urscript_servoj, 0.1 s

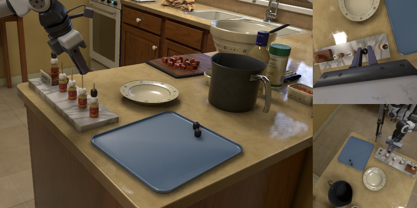R joints -79 98 59 126 84 90 -43, 666 79 140, 46 -6 -89, -13 -99 0, 17. Torso joints 566. Camera 142 -720 466, 66 63 -41, 71 -70 7
servoj([-1.3744, 1.7027, 1.0297, 2.1915, 1.4674, 1.5661, -0.7476])
rq_move(217)
set_torso([0.566])

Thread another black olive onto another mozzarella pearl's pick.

servoj([-1.3827, 1.6836, 1.0529, 2.2146, 1.4941, 1.5504, -0.7530])
rq_move(223)
